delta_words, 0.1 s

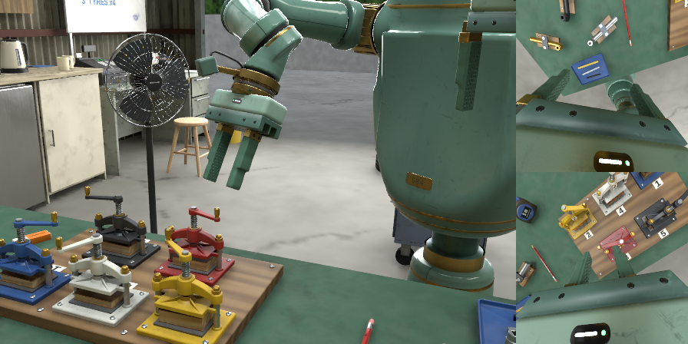R -47 210 679, -32 89 -32, -72 0 70, 40. L 269 79 508, 0 100 0, -56 0 83, 110. Camera 1244, 0 29 96, 100 -1 0

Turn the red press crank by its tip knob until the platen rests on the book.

R down 4 near 2 L right 0
